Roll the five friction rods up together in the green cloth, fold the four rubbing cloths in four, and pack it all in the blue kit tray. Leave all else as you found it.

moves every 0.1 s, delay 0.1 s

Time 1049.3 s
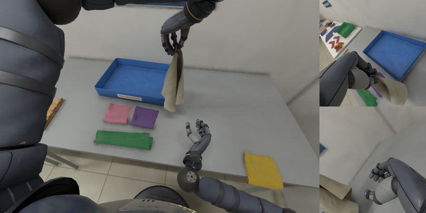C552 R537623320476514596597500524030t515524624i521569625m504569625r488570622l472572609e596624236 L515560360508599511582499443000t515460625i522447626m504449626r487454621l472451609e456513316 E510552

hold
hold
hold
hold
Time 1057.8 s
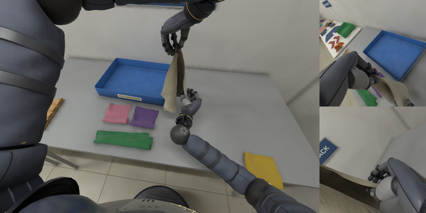C552 R531609355473507596596500527014t515532624i521561625m504561625r488562622l472564609e581624256 L515560360508599511582499443000t515460625i522447626m504449626r487454621l472451609e456513316 E510552

hold
hold
hold
hold
hold
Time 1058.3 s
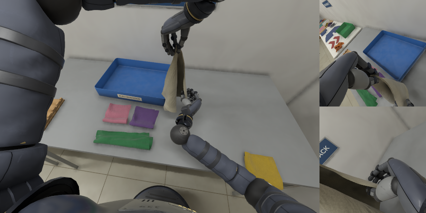C552 R531609355473507596596500527014t515532624i521561625m504561625r488562622l472564609e581624256 L515560360508599511582499443000t515460625i522447626m504449626r487454621l472451609e456513316 E510552

hold
hold
R501502498
R501505497
R501507495500500499500
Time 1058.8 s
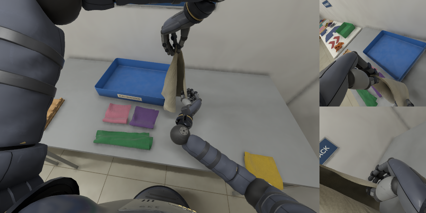C552 R531610354473507596596500527014t515532624i521561625m504561625r488562622l472564609e582625256 L515560360508599511582499443000t515460625i522447626m504449626r487454621l472451609e456513316 E510552

R502508494
R503508493
R503508493500499500500
R503508493
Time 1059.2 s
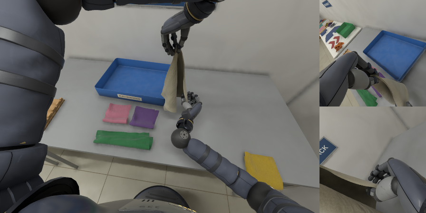C552 R532613352473507596596500527014t515532624i521561625m504561625r488562622l472564609e583625253 L515560360508599511582499443000t515460625i522447626m504449626r487454621l472451609e456513316 E510552

R503507493e506499495
R502505494
R501503496
R500502498
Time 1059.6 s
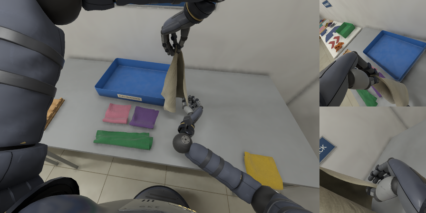C552 R533616349472507596596500528014t515532624i521561625m504561625r488562622l472564609e585625251 L515560360508599511582499443000t515460625i522447626m504449626r487454621l472451609e456513316 E510552

hold
hold
R500502497
R501503494
R501503492
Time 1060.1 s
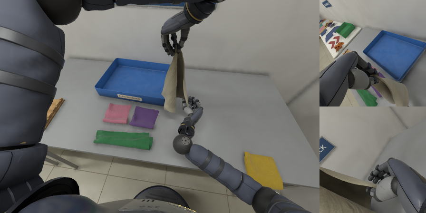C552 R533617348472507596596500528014t515532624i521561625m504561625r488562622l472564609e586626249 L515560360508599511582499443000t515460625i522447626m504449626r487454621l472451609e456513316 E510552

R501503493500501500500
R501503495
R500502496i500501500r500498500l500498500
R498501497t501505499i500499500m500499500r500495500l500494500
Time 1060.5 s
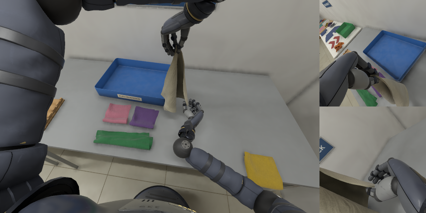C552 R534618346473507596596500527014t515532624i521561625m504561625r488562622l472564609e586626248 L515560360508599511582499443000t515460625i522447626m504449626r487454621l472451609e456513316 E510552

R496500498t500501500r500499500l500499500
Rt501505499i500498500r500497500l500497500
R498500500t501510497i500495499m500497499r500497500
Rt501514496i500493498m500496499l500497500
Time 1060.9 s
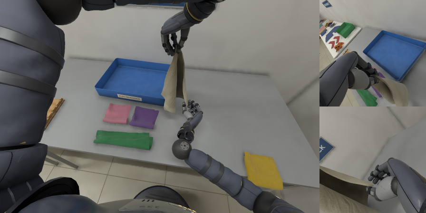C552 R533619345473507596596500527008t515536623i521560625m504560625r488558622l472560609e585627247 L515560360508599511582499443000t515460625i522447626m504449626r487454621l472451609e456513316 E510552

Rt501512496i500494498m500496499r500498500
Ri499494498m500497499r500498500l500498500
Rt501510496m500496499
Ri499493498l500498500
Ri500493498r500499500
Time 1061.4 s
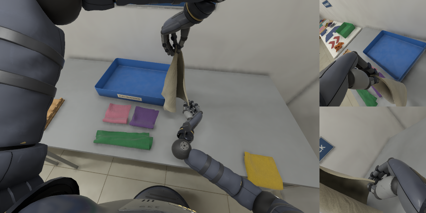C552 R533619345473507596596500527001t516542622i520557625m504557625r488554622l472556609e585627247 L515560360508599511582499443000t515460625i522447626m504449626r487454621l472451609e456513316 E510552

Rt501511496
Rm500496499r500499500
Ri500493498
Ri500492497r500499500l501499500
R501499500500499500500
R505497500499498498500t501512495r500499500 L498500500502503499500
R511493501498496495500 L497501501504506499500
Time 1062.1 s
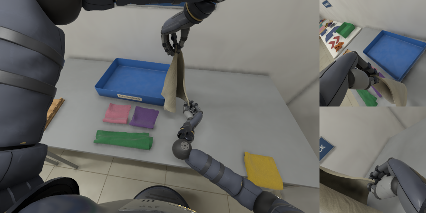C552 R534618345472508596596499528000t516542623i521557625m504557625r488553622l473555609e586626247 L515560360509599512581500442000t515460625i522447626m504449626r487454621l472451609e455513316 E510552

R516490502497494492500e528487502 L496502501505509499500
R518487503496492490500t501512496 L495503501506511498500
R519486503496492489500 L495503501506512497500
R519486503496492489500 L495503501506512498500
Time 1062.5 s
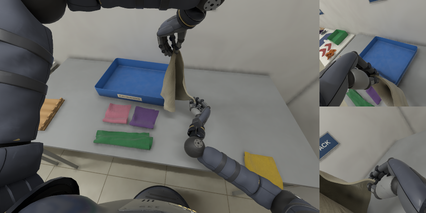C552 R541613346464518592591487539000t516542623i522557625m504557625r488552622l473555609e599619248 L513561361514597519572503430000t516460625i522447626m504449626r487454621l472451609e446512317 E510552

R519486503496492489500m501495498l500499500 L495503501506512498500
R519486503497492489500t500512495i499491497 L496503501506512498500
R518485503497491489500e532472500 L496504501506512498500
R518485503496492489500r500499500e531470501 L496505502506511498500
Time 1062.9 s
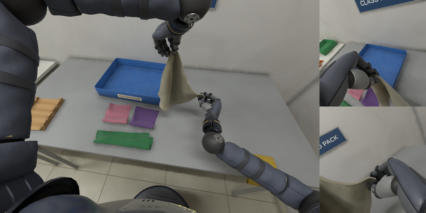C552 R549608347456529585583475551000t516543623i521557625m504554624r488552622l473554609e613609247 L512562362520595524558508419000t516460625i522447626m504449626r487454621l472451609e437514317 E510552

R518485503496492489500 L496505502506511497500e480502498
R517485504496492489500 L496505502506512497500
R516484504496492489500 L497504501506512498500
R515484503496492489500 L498505500506512498500
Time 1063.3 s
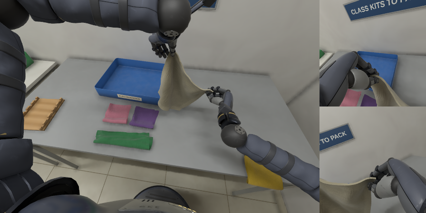C552 R556602349453542578571465562000t516544622i521557625m505553624r488551622l473554609e624596247 L511564363528591529543515411000t516460625i522447626m504449625r487454621l472451609e428516316 E510552

R515483504496492490500 L499506501506512498500
R515483505496492490500 L499507502506512498500
R515483505496492489500 L499507501506512497500
R514483504496492489500 L499507500506511497500
